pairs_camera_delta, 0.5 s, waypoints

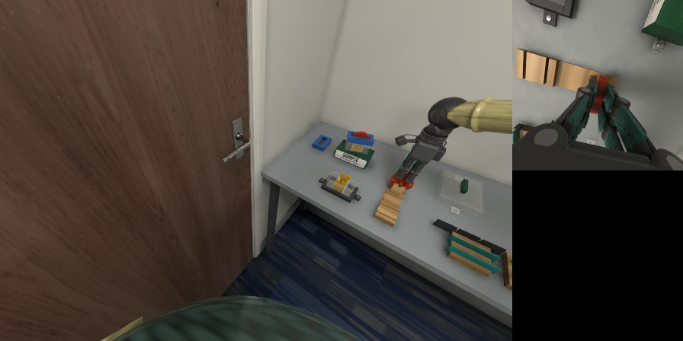R 527 14 708, 0 73 68, 63 -53 57, 13. Camera 582, 0 -73 -68

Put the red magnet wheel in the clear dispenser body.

position x=-36 y=-58 z=-51 rotation rx=+0.3 ry=-0.1 rz=-0.3 grip=-13
